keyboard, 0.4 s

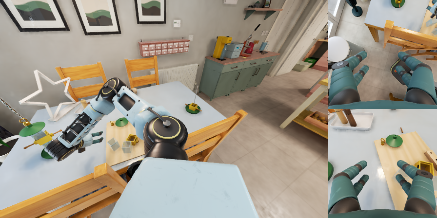R -406 532 389, -6 66 75, 100 0 8, 63, tips 19 -40 131, 19 39 131, -19 40 131, -19 -41 131. L -470 252 -161, -29 89 35, 77 0 64, 65, tips 18 41 131, 19 -40 131, -19 -40 131, -19 40 131. Base. Head -85 40. Camera 691, 0 64 77, 100 0 0

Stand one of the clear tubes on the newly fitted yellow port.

R> d22 f11 s6 k1 e17 j1 z2 thumb 0 -2 0 index 0 3 0 middle 0 3 0 ring 0 -3 0
